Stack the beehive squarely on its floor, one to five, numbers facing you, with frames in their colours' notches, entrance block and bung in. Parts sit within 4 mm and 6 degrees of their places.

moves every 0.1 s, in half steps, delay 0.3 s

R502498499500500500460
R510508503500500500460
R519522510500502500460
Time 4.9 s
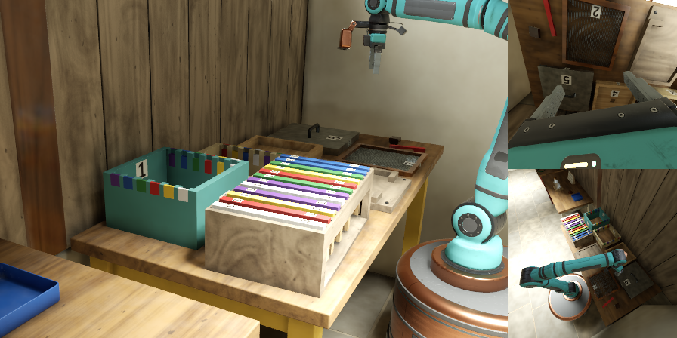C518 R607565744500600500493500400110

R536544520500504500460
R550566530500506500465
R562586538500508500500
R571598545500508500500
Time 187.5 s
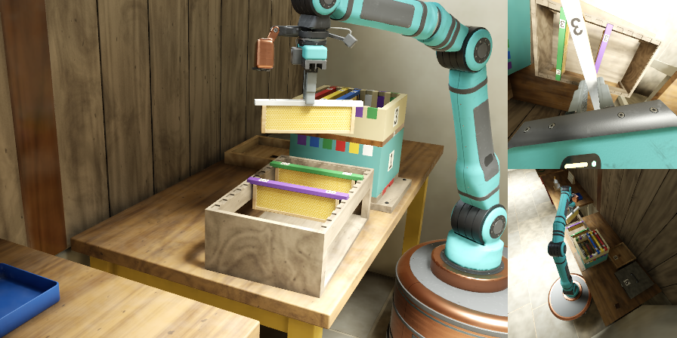C518 R537557572500600500516500401019

R562460619500464500500
R562464619500464500500
R560468620500464500500
R561474622500464500500
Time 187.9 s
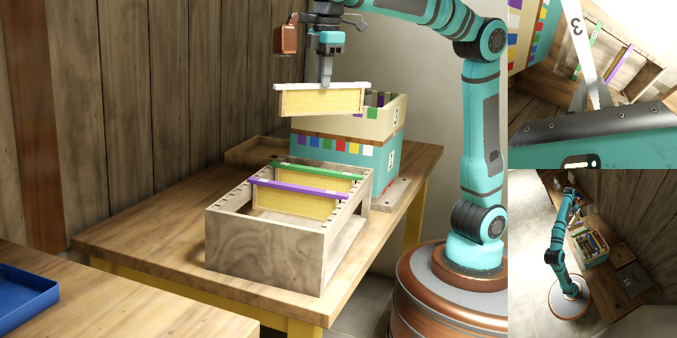C518 R547551593500600500537500407019

R561480622502464499500
R564488623503464501500
R564494623503464501500
R564498623500464500500
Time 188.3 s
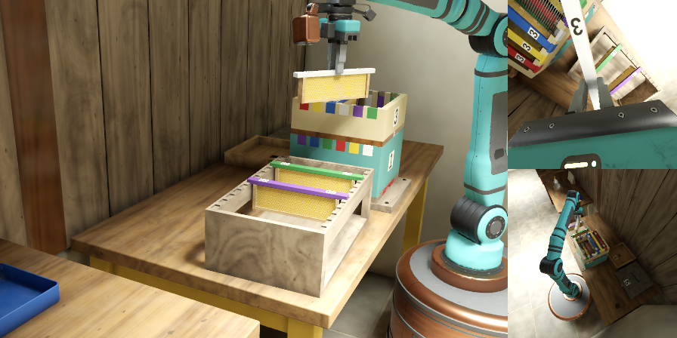C518 R557547614500600499556499417019

R564500623500464500500
R564502623500464500500
R563504621502464499500
R557510613502466499500
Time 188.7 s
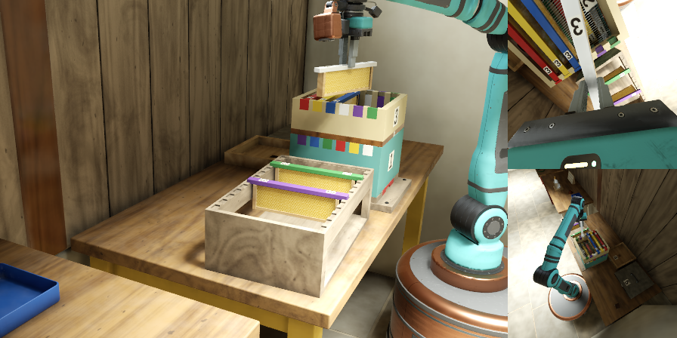C518 R567546635500600499573500432019

R550516600502470499500
R539516577502476499500
R528512555502484499500
R516506530500490500500
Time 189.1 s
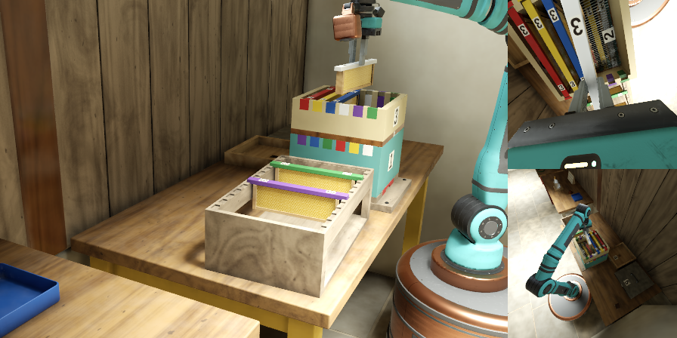C518 R576548653500600499585500447019

R507502512500496500500
hold
hold
hold
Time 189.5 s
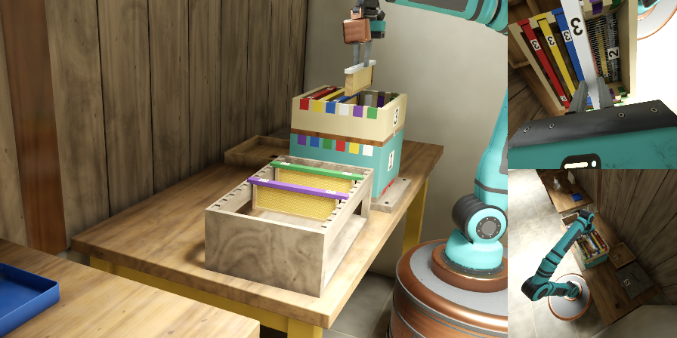C518 R580550663500600500590499456019

hold
R502498499
R503500497
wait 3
R503510501
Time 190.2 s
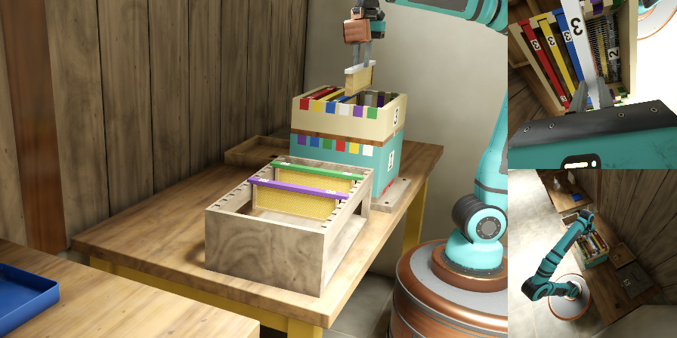C518 R580550662500600500590500456019

R503526501
R502550499
R502566499
R502572499
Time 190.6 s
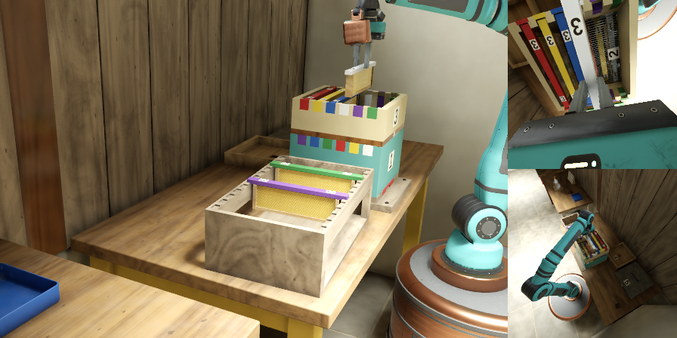C518 R580552662500600500590500456019

R503570501
R503556501
R502542499
R502522499
